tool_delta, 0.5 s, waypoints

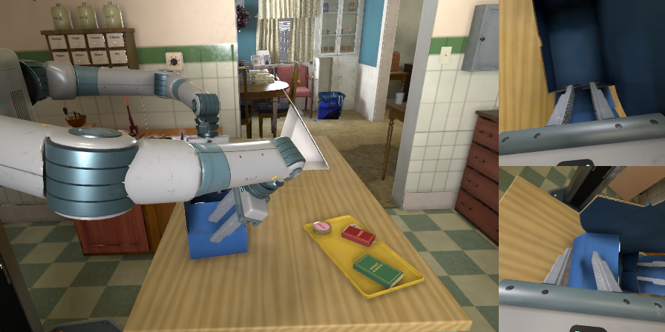R -93 424 635, -58 77 26, -15 -42 89, 45. L -132 443 875, 1 97 -25, -98 -3 -17, 34. Base. Camera 523, -1 39 92, 100 3 0

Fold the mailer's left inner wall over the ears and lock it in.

R476515538528500517500 L499500504500500500500 B500500500
